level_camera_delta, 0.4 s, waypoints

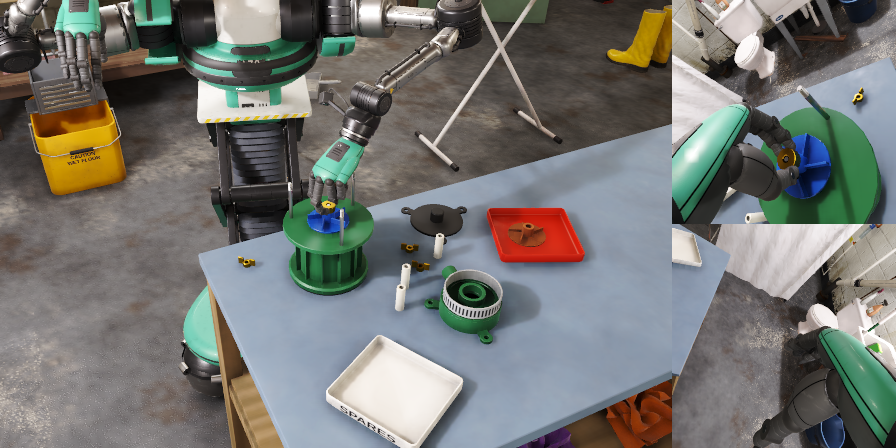R -437 542 1163, -1 100 -1, 13 -1 -99, 96, tips 15 -12 123, 21 106 124, 4 106 125, -13 107 122, -28 104 102. L -9 789 1085, 1 100 0, 68 -1 73, 17, tips 15 -31 124, 24 -63 125, 6 -64 125, -10 -42 57, -22 -42 51. Base. Camera 1782, 0 61 79, 100 -1 0

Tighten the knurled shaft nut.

R500500501 L501499500501572502485t503470487i497518494m500517493r500500500l501501500 B500500500
